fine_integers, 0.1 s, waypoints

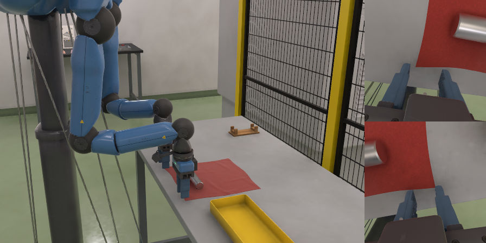R 333 -241 28, 0 0 -100, 19 -98 0, 32. L 282 0 30, 0 1 -100, 19 -98 -1, 47. Base. Camera 208 -1441 687, 10 94 -32, 99 -10 -1
33254,-24121,2846,31272,2932,3,3165,28214,39,2998,-31212,-3016,31,4724,0,0,0

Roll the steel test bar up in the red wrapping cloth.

33144,-24219,851,31298,2997,3,2404,28105,71,973,-31240,-2985,12,2424,49,-58,-2
